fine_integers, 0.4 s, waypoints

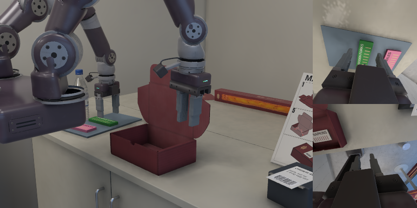R 312 -368 201, 1 7 -100, 0 -100 -7, 30. L 499 257 59, 0 0 -100, -99 -14 0, 73. Base. Camera -388 -1042 486, 64 73 -25, 75 -66 -1
31168,-36793,20139,-30715,39,-94,3039,49863,25721,5870,-23715,20570,9,7268,0,0,0

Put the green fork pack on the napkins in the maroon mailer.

31227,-36782,20130,-30706,40,-105,3039,49876,25774,2431,-23701,20551,-13,7268,6,11,1
